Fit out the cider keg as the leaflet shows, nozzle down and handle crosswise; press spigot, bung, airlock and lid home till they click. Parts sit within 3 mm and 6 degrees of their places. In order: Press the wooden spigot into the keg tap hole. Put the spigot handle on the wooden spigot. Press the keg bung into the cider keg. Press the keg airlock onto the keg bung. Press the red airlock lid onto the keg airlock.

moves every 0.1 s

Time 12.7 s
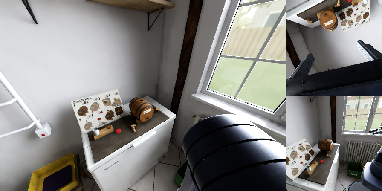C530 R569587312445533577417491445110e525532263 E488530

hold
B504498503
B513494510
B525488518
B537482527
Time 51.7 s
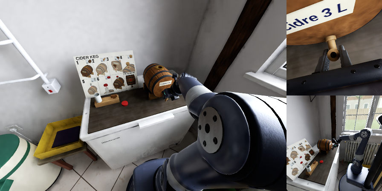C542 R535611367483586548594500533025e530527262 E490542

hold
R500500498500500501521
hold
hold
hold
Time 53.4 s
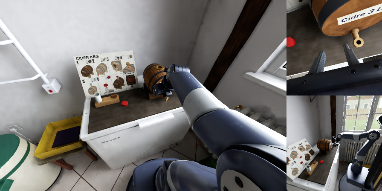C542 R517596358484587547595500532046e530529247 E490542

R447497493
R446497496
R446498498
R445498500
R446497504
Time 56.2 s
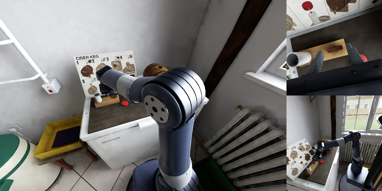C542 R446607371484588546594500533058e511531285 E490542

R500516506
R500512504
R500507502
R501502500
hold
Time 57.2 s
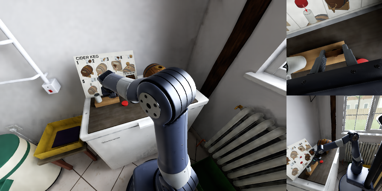C542 R446613373484588546594500533041e509533287 E490542

R501499499500500500490
R501499499500500500490
hold
R501500500
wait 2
R501490500
R501481499
R504480497
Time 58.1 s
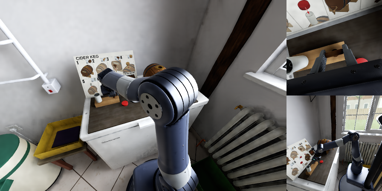C542 R446609373484588546594500533041e510532286 E490542

R509485493
R520486485
R533485477
R542484474
R547485475
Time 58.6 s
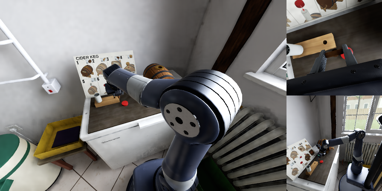C542 R459601364484587546594500533041e521528274 E490542

R551486479
R553487483
R554488487
R554489491
R555490497
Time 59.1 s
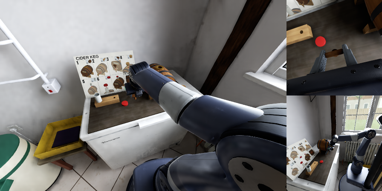C542 R487594356484587546594500533041e535528255 E490542

R556491501
R556492505
R555494510
R554496514
R552498517
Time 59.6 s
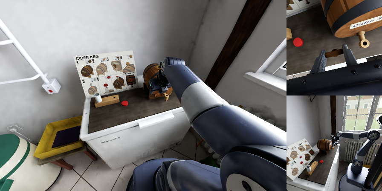C542 R517590359484588545594500533041e531528248 E490542

R545499517
R538501516
R528503512
R518505508
R510503504
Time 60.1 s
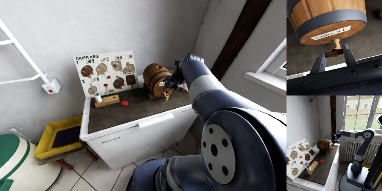C542 R535591366484588545594500533041e529527257 E490542

hold
hold
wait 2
R500500500
R499500500
hold
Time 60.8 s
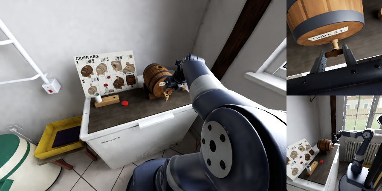C542 R535592366484588546595500533041e529527257 E490542

R500500500
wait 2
R500505501
R500510501
R500511501
R500509501
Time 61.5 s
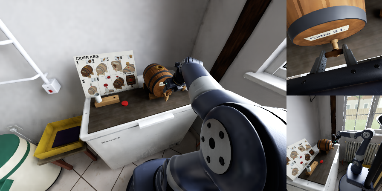C542 R535595366484588545595500533041e529527258 E490542

R500508501
R500507500
R500504499
R500502500
hold
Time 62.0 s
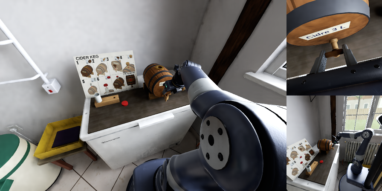C542 R535598367484588545595500533041e529527259 E490542

hold
R500504500
R500508500
R500510500500500501500
R500509500
hold
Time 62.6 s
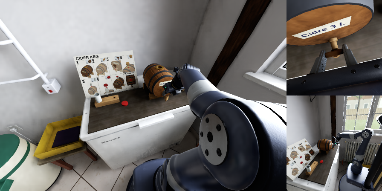C542 R535602367484588546595501533041e529527260 E490542

R500501500
hold
hold
R500501500500500500517
hold
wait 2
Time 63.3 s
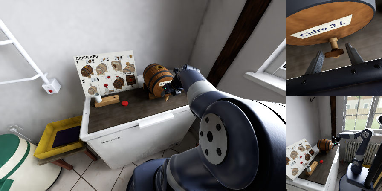C542 R535602366484588546595500533058e529527260 E490542

hold
hold
R502490497
R504480494500501500500
R513476492500502500500
R525480493500504500500
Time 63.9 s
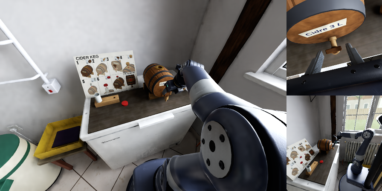C542 R538595364485587546595500531058e528527257 E490542

R539488498500508500500
R550497504499512499500
R553504515499514499500
R549507525500515500508
R541510535501515500500
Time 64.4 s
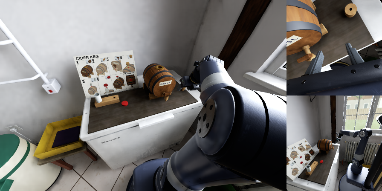C542 R562594370495588548599501510059e531527266 E490542

R533511543501515499500
R524513548502516499500
R517514548502515499500
R511515543502514499500
R507516535503511500500
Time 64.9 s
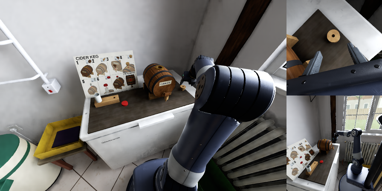C542 R575601393509587549598500482066e539531288 E490542

R505514524502507500500
R504511514
R502506507501501499500
hold
hold
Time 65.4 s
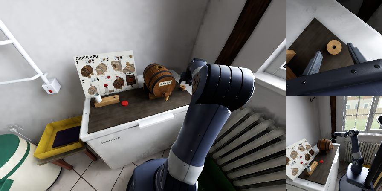C542 R577606401513586550597500476066e541533294 E490542

hold
hold
R501507503500500501494
R501514506
R502518507
R501518507
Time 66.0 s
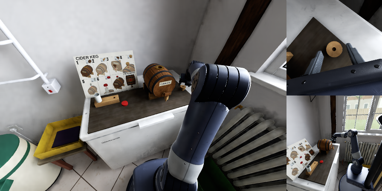C542 R577611403512586550597500476060e543534298 E490542

R501516505
R500512503
R500506501
hold
hold
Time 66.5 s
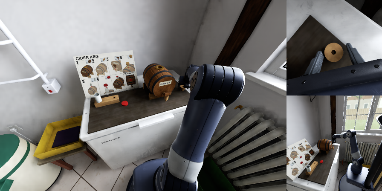C542 R577617405512586550597500476060e543536301 E490542

R500499499500500500460
R500499499500500500460
R500499500500500500460
R500500500500500500460
R500500500500500500490
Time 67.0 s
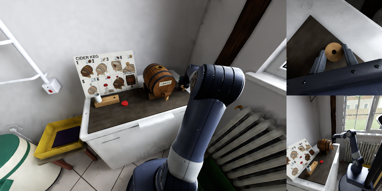C542 R577617405512586550597500476042e543536301 E490542

R500500499500500500490
R500500499500500500490
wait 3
R500489499
R499476499
R494462500500498500500
R488454500500496500500
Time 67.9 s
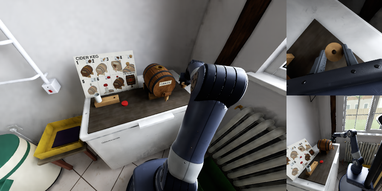C542 R576607405511586550597500477042e542535298 E490542

R481450499500495500500
R476450498500494500500
R473451498500494500500
R470453497500494500500
R467455496500494500500
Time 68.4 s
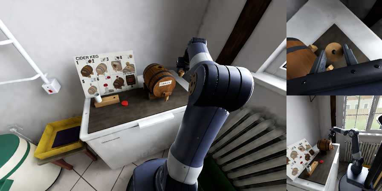C542 R563581404506586551599500487042e538532292 E490542

R465457496500495500500
R463458495500495500500
R461462495500494501500
R458467494500494501500
R456473493500494500500
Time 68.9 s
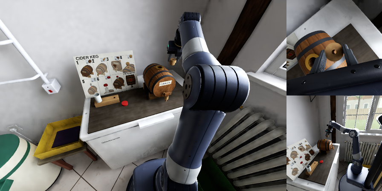C542 R542559402501586551600500498042e533531290 E490542

R459486493501495500500
R464498494501496501500
R474506496
R484508498500499500500
R493505498
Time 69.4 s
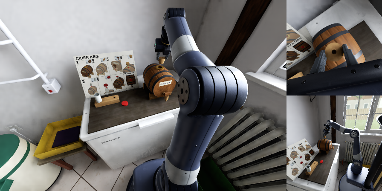C542 R525558399498586552600500503042e529530287 E490542

hold
hold
hold
R500507501
R499514501
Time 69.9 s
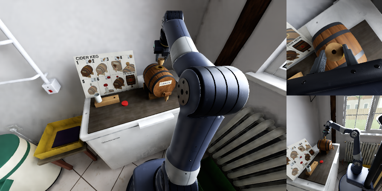C542 R525560399498586551600500504042e529530287 E490542

R499515500
R500512500
R500510500
R501509499
R501505499
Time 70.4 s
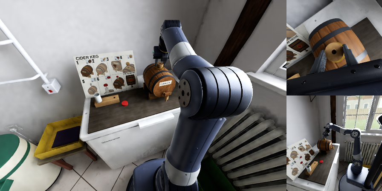C542 R524567399498586552600500504042e529530285 E490542

hold
hold
R500503500
R500507500
hold
R501501500
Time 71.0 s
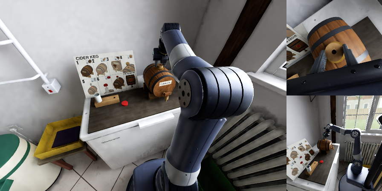C542 R524569399498586552600500504042e529530285 E490542

hold
hold
R501501500500500500515
hold
hold
hold
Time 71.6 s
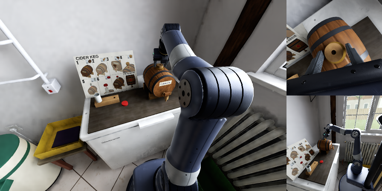C542 R524569399498586552600500504057e529530285 E490542

R500499499
hold
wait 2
R501494501
R501489502
R501487502
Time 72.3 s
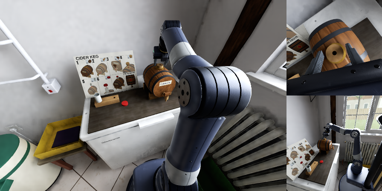C542 R524566400498586552600500504057e529530286 E490542

R500489502
R500493501
hold
hold
R501499500500500500472
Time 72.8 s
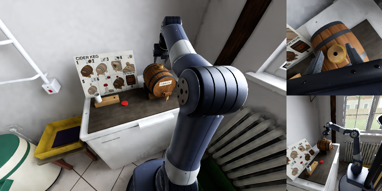C542 R524564400498586552600500504057e529530287 E490542

hold
hold
R500500499
hold
hold
hold
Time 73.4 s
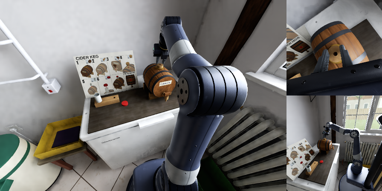C542 R524564401498586551600500504029e529530287 E490542

R500504500
R500508500
R501510501499500500500
R501511501498500500500
R501515502497500500500
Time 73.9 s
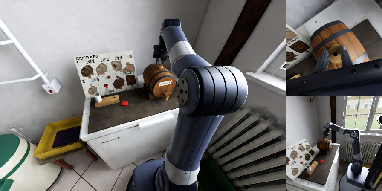C542 R524565401498586552600500504029e529530288 E490542

R501517503
R501517503497500500500
R501516503
R501510501498500500500
R501503500499500500500
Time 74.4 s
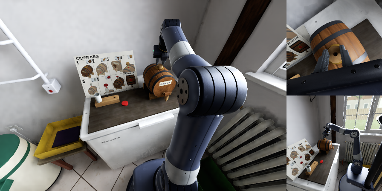C542 R524565401498586552600500504029e529530288 E490542

R501495499500500500500
R501489499
R501490499
hold
R500499499
R500499499
hold
